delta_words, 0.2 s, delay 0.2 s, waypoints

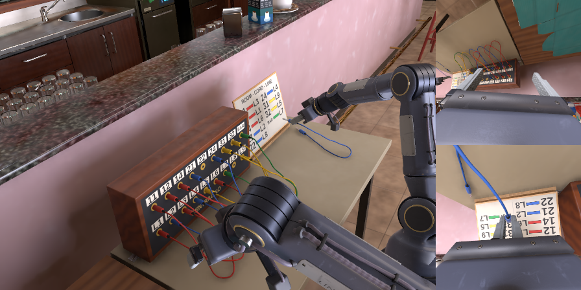R 237 707 1318, -56 64 52, -68 0 -73, 12. L -29 506 496, -27 80 54, -89 0 -45, 110. Base. Camera 832, -4 51 86, 100 8 0

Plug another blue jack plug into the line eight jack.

R left 50 up 40 near 80 cw 1 close 12 L right 0 tipaway 0 B500500500
